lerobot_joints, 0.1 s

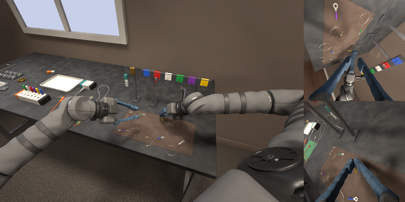R joints 37 85 -59 129 50 -52 -79, 507 -378 907, 69 9 -72, -25 -90 -35, 0. L joints 66 12 -73 88 -107 54 -85, 518 -224 985, 2 -84 -54, 71 -37 60, 21. Camera 92 -46 1437, 65 -41 -64, -54 -84 0
{"right_j1.pos": 37.2, "right_j2.pos": 85.0, "right_j3.pos": -59.3, "right_j4.pos": 128.8, "right_j5.pos": 49.6, "right_j6.pos": -52.3, "right_j7.pos": -78.9, "right_grip.pos": 0, "left_j1.pos": 65.9, "left_j2.pos": 11.7, "left_j3.pos": -73.0, "left_j4.pos": 88.0, "left_j5.pos": -107.3, "left_j6.pos": 53.9, "left_j7.pos": -85.2, "left_grip.pos": 17}

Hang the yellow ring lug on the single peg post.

{"right_j1.pos": 31.8, "right_j2.pos": 88.2, "right_j3.pos": -60.7, "right_j4.pos": 131.5, "right_j5.pos": 21.5, "right_j6.pos": -42.5, "right_j7.pos": -64.8, "right_grip.pos": 0, "left_j1.pos": 65.4, "left_j2.pos": 13.4, "left_j3.pos": -70.1, "left_j4.pos": 89.3, "left_j5.pos": -108.2, "left_j6.pos": 54.7, "left_j7.pos": -76.6, "left_grip.pos": 17}
